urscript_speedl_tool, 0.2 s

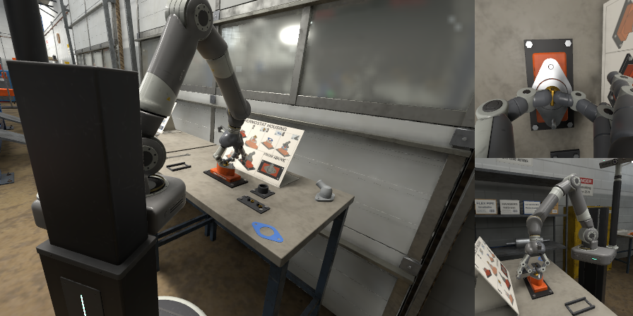R -27 355 988, -14 96 25, 78 -5 63, 1, tips 0 -15 157, 30 95 177, 0 9 159, -30 95 176. Base. Camera 435, 3 31 95, 100 -8 0

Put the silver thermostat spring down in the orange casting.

speedl(in_tool([0.005, 0.009, 0.003, 0.00, 0.00, 0.00]), a=5)
rq_move(255)
set_thumb([0.000, 0.000, 0.000])
set_index([0.000, 0.000, 0.000])
set_middle([0.000, 0.000, 0.000])
set_ring([0.000, 0.000, 0.000])
set_base([0.000, 0.000, 0.00])
